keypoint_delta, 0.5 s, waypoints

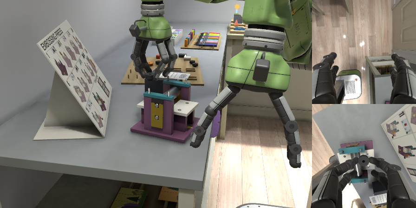R -7 263 907, 1 100 1, -85 1 52, 21, tips 18 -19 147, 18 19 147, -18 25 147, -18 -25 147. L 139 261 487, -13 97 -21, -96 -7 28, 126, tips 18 74 147, 18 -74 147, -18 -74 147, -18 74 147. Base. Camera 1229, 0 36 93, 100 0 0

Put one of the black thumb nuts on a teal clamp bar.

R495506480488500508510500489t500506498i500492498m500500500r500500500 L500499500 B500500500
